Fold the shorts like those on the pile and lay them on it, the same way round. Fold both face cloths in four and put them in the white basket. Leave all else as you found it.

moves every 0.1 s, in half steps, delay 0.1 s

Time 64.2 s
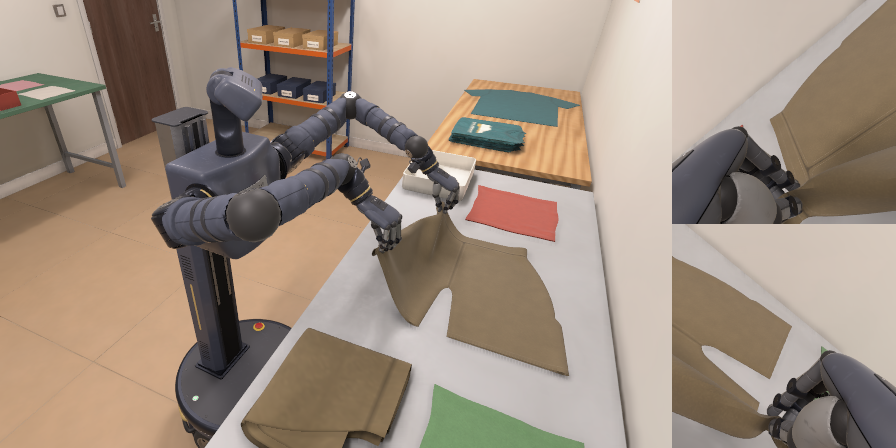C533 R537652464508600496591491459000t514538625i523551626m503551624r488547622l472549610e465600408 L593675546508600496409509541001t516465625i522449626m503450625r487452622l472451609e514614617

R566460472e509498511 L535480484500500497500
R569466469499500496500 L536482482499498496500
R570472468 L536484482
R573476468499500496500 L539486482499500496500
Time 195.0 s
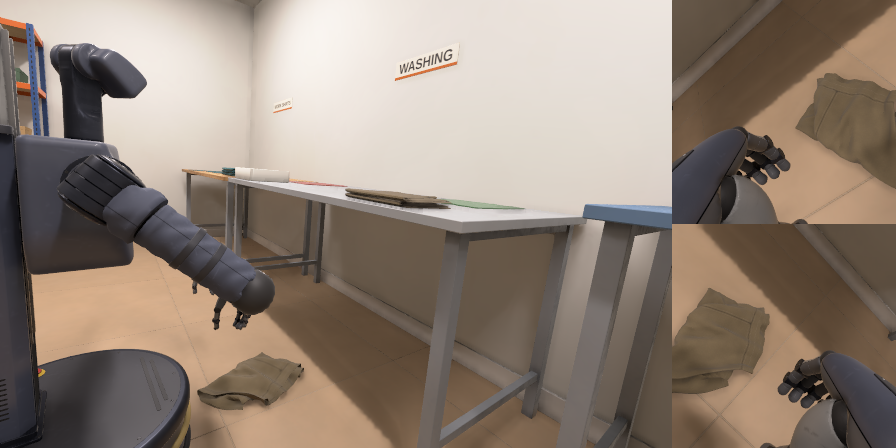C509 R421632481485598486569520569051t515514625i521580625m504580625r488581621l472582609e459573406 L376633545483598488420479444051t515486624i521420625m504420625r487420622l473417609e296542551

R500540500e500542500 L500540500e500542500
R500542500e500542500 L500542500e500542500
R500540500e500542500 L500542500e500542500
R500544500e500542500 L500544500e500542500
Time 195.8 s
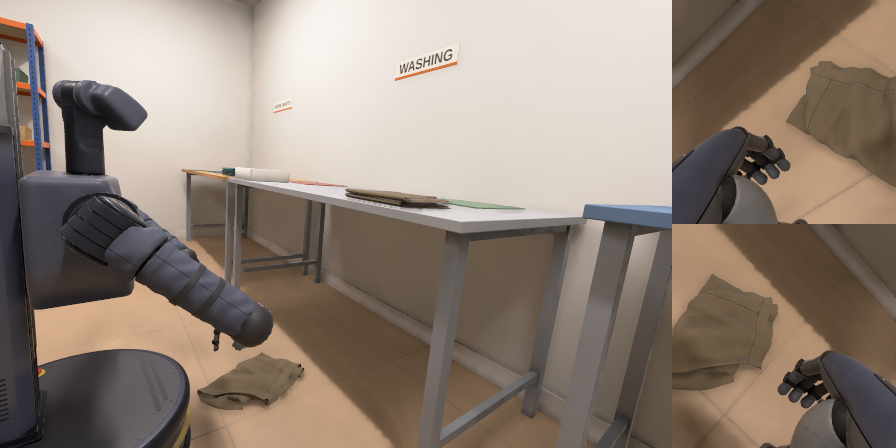C509 R421650482485598486569520569051t515514625i521580625m504580625r488581621l472582609e459592406 L376651545483598488420479444051t515486624i521420625m504420625r487420622l473417609e296560551

R500542500e500542500 L500542500e500542500
R500540500e500542500 L500542500e500542500
R500542500e500542500 L500542500e500542500
R500540500e500540500 L500540500e498542500
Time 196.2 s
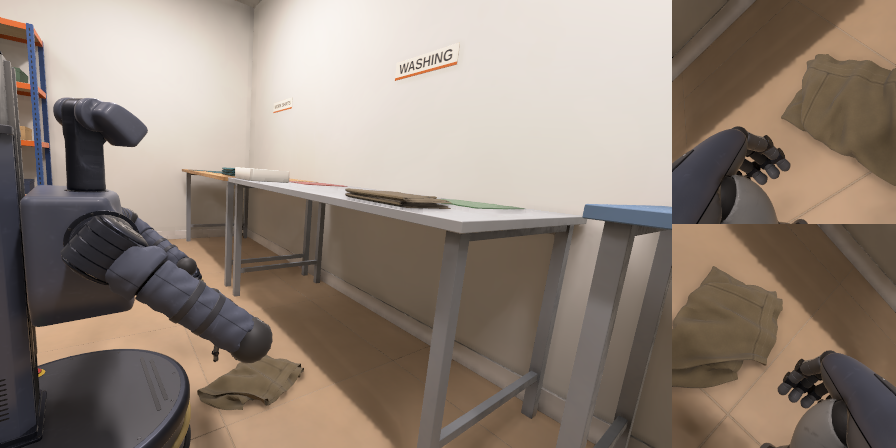C509 R421660482485598486569520569051t515514625i521580625m504580625r488581621l472582609e459601406 L376660545483598488420479444051t515486624i521420625m504420625r487420622l473417609e296569551

R500540498e500540500 L500540500e500540500
R500540500e500542500 L500542500e500540500
R500542500e500542500 L500540500e500542500
R500542500e500542500 L500542498e500542500
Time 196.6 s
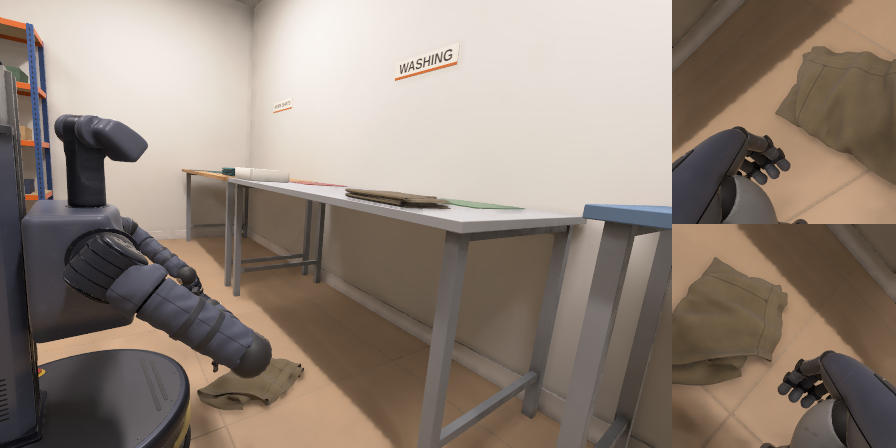C509 R421669482485598486569520569051t515514625i521580625m504580625r488581621l472582609e459610406 L376669545483598488420479444051t515486624i521420625m504420625r487420622l473417609e296578551

R500540500e500542500 L500540500e500542500
R500542500e500542500 L500542500e500542500
R500542500e500542500 L500540500e500542500
R500542500e500542500 L500542500e500542500
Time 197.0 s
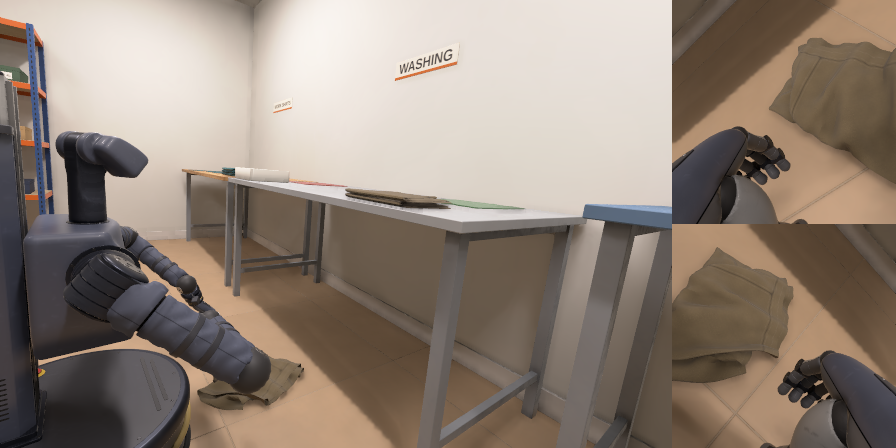C509 R421678481485598486569520569051t515514625i521580625m504580625r488581621l472582609e459619406 L376678545483598488420479444051t515486624i521420625m504420625r487420622l473417609e296587551

R500540500e500542500 L500542500e500542500
R500540500e500540500 L500540500e498540500
R500536500e502538500 L500534500e498538500
R500528500e504536501 L500528500e496534499
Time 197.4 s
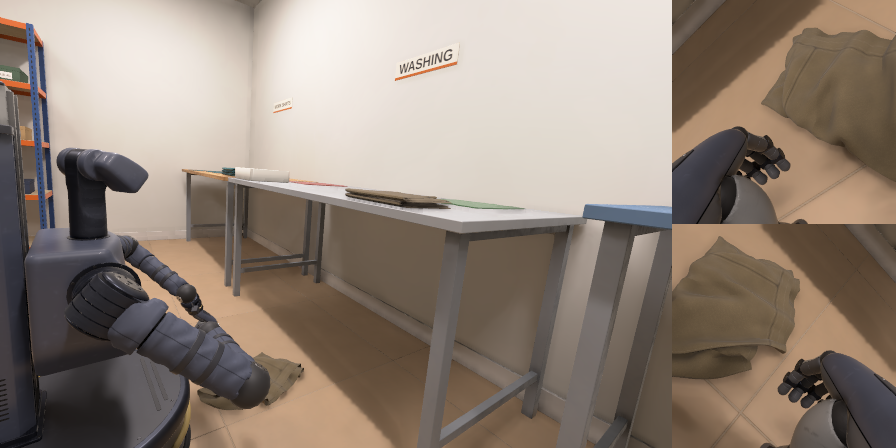C509 R421687482485598486569520569051t515514625i521580625m504580625r488581621l472582609e459628406 L376687545483598488420479444051t515486624i521420625m504420625r487420622l473417609e295596551

R500520500e502528500 L500522500e498526500
R500514500e502516500 L500514500e498516500
hold
hold
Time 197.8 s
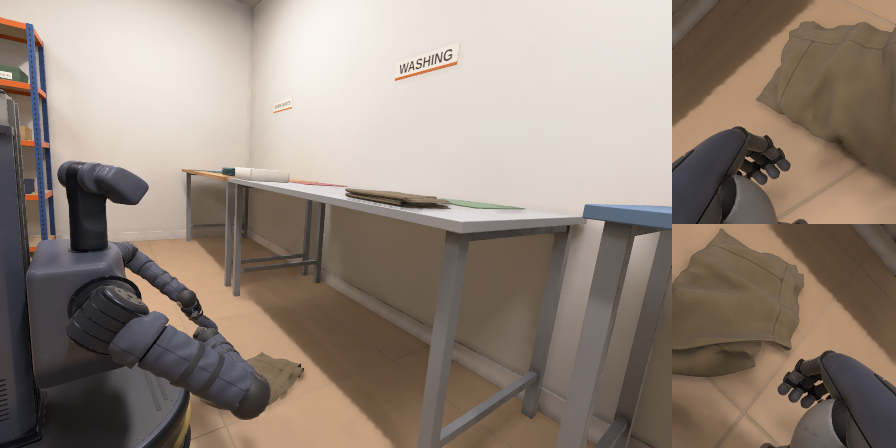C509 R421691482485598486569520569051t515514625i521580625m504580625r488581621l472582609e459632406 L376691545483598488420479444051t515486624i521420625m504420625r487420622l473417609e295600551

hold
hold
R517500490502498499500t500503500i500498500m500498500r500498500l500498500 L530504484503492497500t500498500i500502500m500502500r500502500l500502500
R533500481505494495500t500504499m500499500r500496500l500496500 L559504468506484493500t500495500m500501500
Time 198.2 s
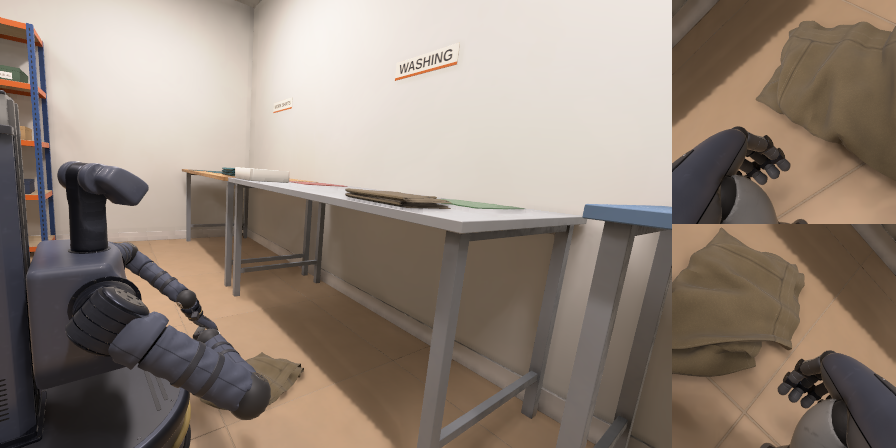C509 R422690481486598486569520570050t515514625i521579625m504580625r488580621l472582609e460631404 L379691544484598489421481442051t515486624i521421625m504421625r487420622l473418609e297601552

R540500478505492495500t501514498i500494500m500497500 L573504461508482492500t500498500m500501500
R540498478507492496500t500503500i500499500m500499500 L573506461508482492500t500494500i500503500m500502500
R540498478507494496500t500511498i500493499m500495499 L572506463508482492500t500501500i501500500m500501500
R540498478505494495500t499495501i500500501m500498500 L570504463508482492500e577542495
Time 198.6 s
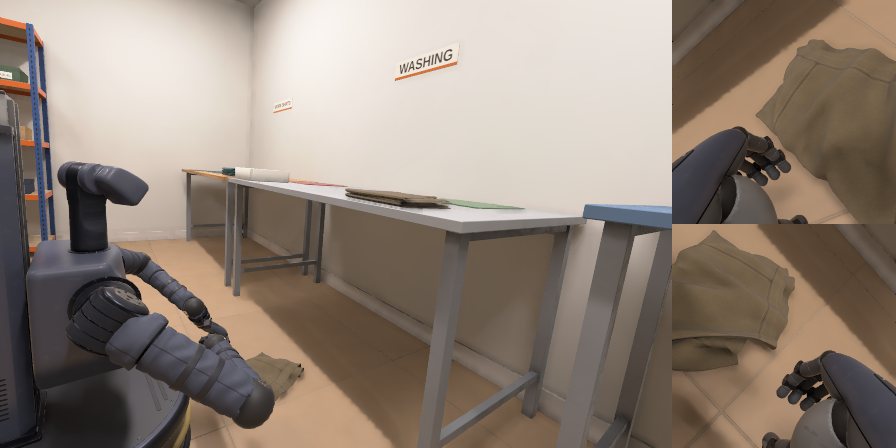C509 R431690476490599490566514574038t515523624i521575625m504577625r488577622l472579609e464628395 L395692536491599493429489431043t515481624i521423625m504423625r487422622l473419609e311612552

R539498480505494495500i500501501 L570504463508482492500i500499500
R540498478507494496500 L573504461508482492500
R540498478507492496500e514476456 L571506461508480494500
R540498478505492495500e513474460 L568506462510482494500
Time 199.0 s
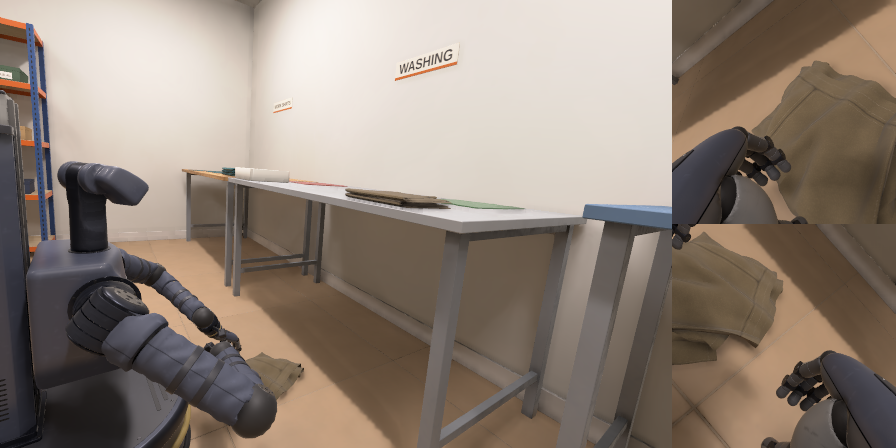C509 R440690472494600495562508578042t515519624i521576626m504576625r488577622l472579609e467624385 L410693528498600498439497421047t515484624i521422625m504423625r487422622l473419609e328621549

R540500478505494495500 L563512467510482494500
R540500478507494496500 L556520470508482494500
R540498478507494496500 L551524473507482496500
R540498478505494495500 L551524473509482496500e568530456
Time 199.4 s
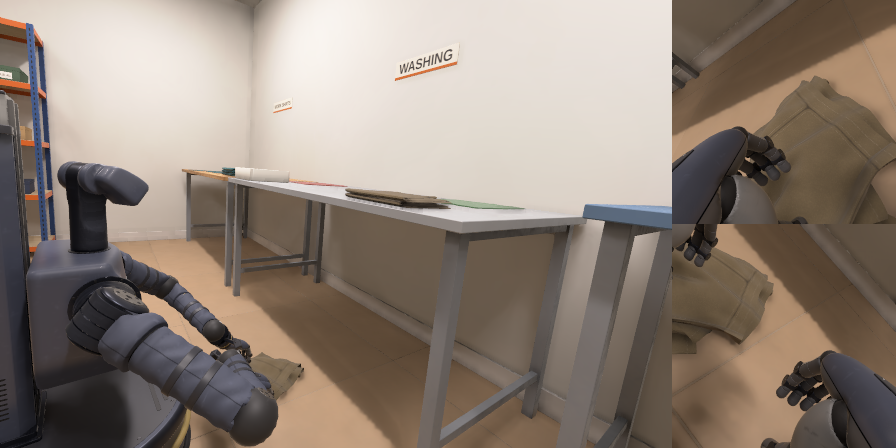C509 R449689467498600499558502581042t515518624i521576626m504576625r488577622l472579609e468619376 L423697522502600504450504413047t515484624i521422625m504423625r487422622l473419609e343630540

R540498478505492495500 L553522473509482496500e568526454
R540498478507492496500 L553522473509482496500e566526447
R540498478507494496500 L551522473509482496500e563524443
R540500478505494495500 L552522471509482496500e561520438
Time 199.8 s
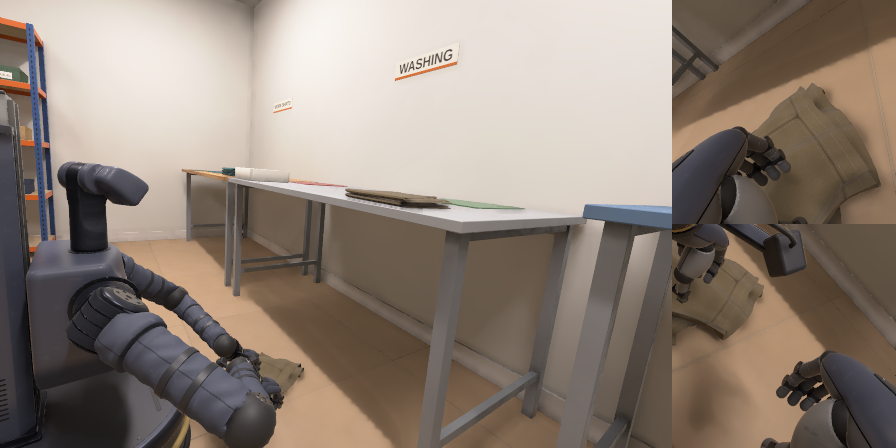C509 R458689463502600504554496584042t515518624i521576626m504576625r488577622l472579609e468615367 L435702516503599511463511408047t515484624i521422625m504423625r487422622l473419609e358635529

R538500478505494495500 L552524471509482496500e560518436
R536498479507494496500 L547522474507482496500
R524498487 L528512484505490497500
L510502494
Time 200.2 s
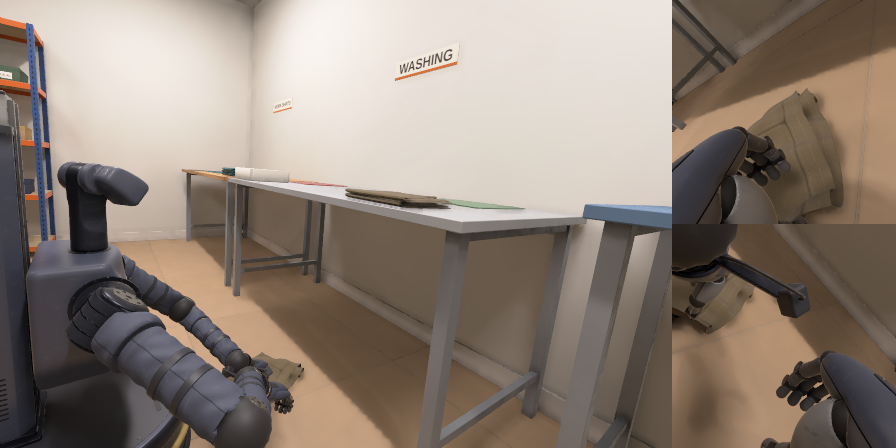C509 R465689459505600508550491586042t515518624i521576626m504576625r488577622l472579609e467612361 L444706511504599516474517405047t515484624i521422625m504423625r487422622l473419609e368639517

hold
L500500500500500500500
hold
L500502500
L505512503498506500500
L509522506496512501500
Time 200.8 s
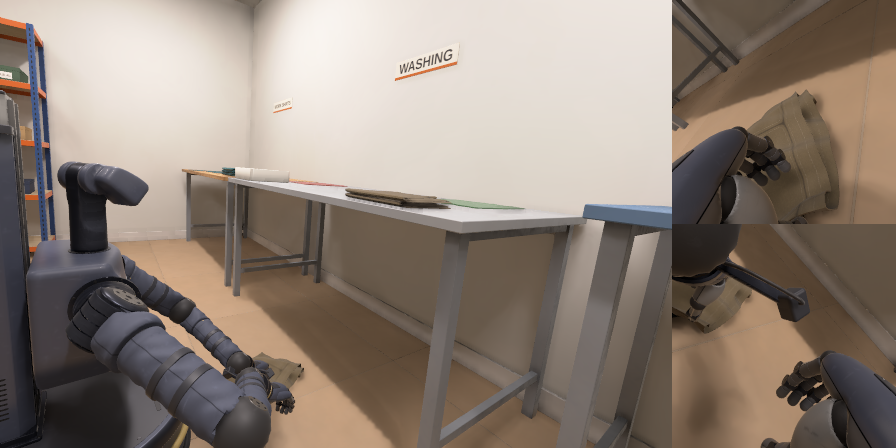C509 R465689459505600508550491586042t515518624i521576626m504576625r488577622l472579609e467612361 L445707511505599516473517405047t515484624i521422625m504423625r487422622l473419609e368639517

L508526508496516501500
L508526508496516501500
L510528509496516501500
L509526506496514501500
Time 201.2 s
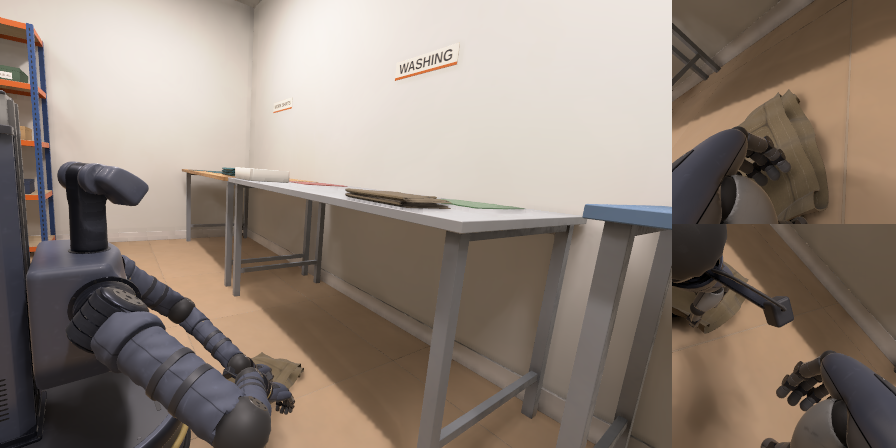C509 R465689459504600508550491586042t515518624i521576626m504576625r488577622l472579609e467612361 L447713513505599512461513409047t515484624i521422625m504423625r487422622l473419609e367639518

L505520505498508501500
L501516502
L500514500
L500514500
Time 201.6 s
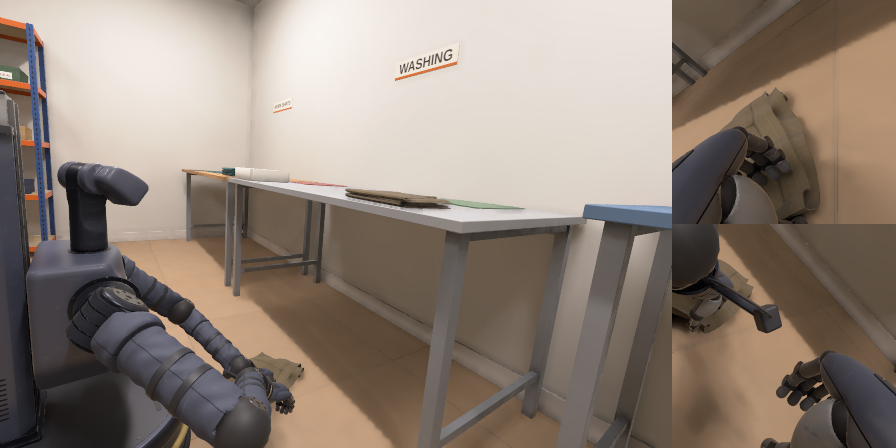C509 R465689459504600508550491586042t515518624i521576626m504576625r488577622l472579609e467612361 L448717513505599511458512410047t515484624i521422625m504423625r487422622l473419609e367640517

L500514500
L500512500
L500508500
hold
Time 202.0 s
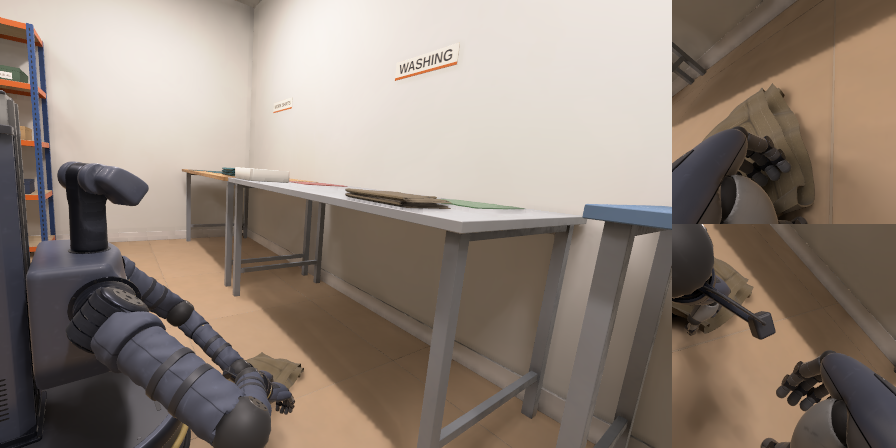C509 R465689459504600508550491586042t515518624i521576626m504576625r488577622l472579609e467612361 L448720514505599511458512410047t515484624i521422625m504423625r487422622l473419609e367641515

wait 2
Lt500495500i500505500m500505500r500505500l500505500
L501498502
Lt500495500i500505500m500505500r500506500l500505500
L503500505t500496500i500504500m500505500r500506500l500505500
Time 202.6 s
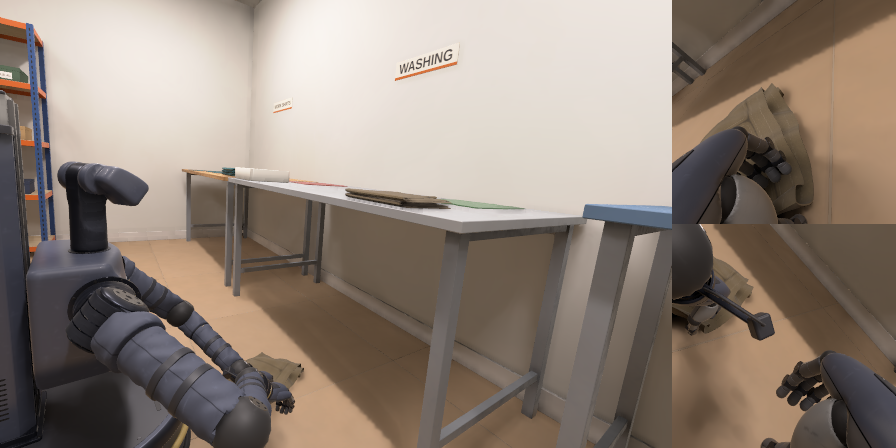C509 R465689459504600508550491586042t515518624i521576626m504576625r488577622l472579609e467612361 L448719514505599511458512410038t515480624i521427625m504427625r487426622l472424609e367641515

Lt500496500i500504500m500505500r500506500l500505500
L501500504t500496500i500504500m500505500r500506500l500505500
L501500504t500496500i500504500m500505500r500506500l500505500
L501500504t500496500i500504500m500505500r500506500l500505500
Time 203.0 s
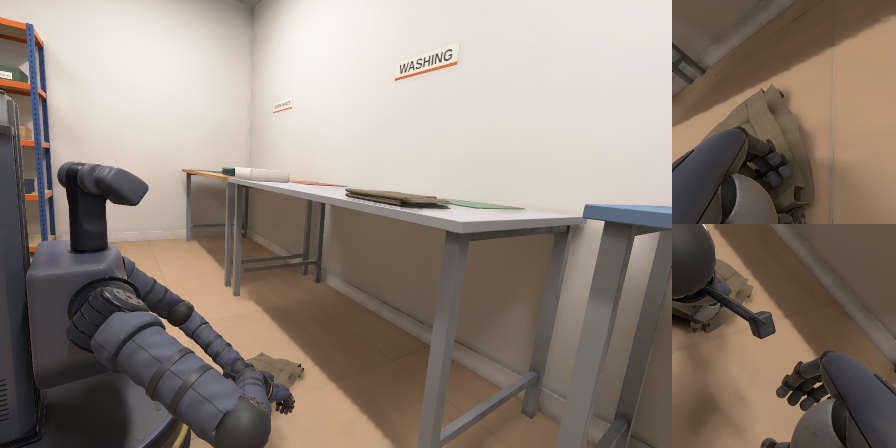C509 R465689459504600508550491586042t515518624i521576626m504576625r488577622l472579609e467612361 L448720515505599511458512410029t515476624i521432625m504433625r487434622l472430609e368640515

L501498502t500496500i500504500m500505500r500506500l500505500
L503498503t500496500i500504500m500505500r500506500l500505500
L503500505t500495500i500504500m500505500r500506500l500505500e505494503
Lt500495500i500504500m500505500r500506500l500505500e503494503
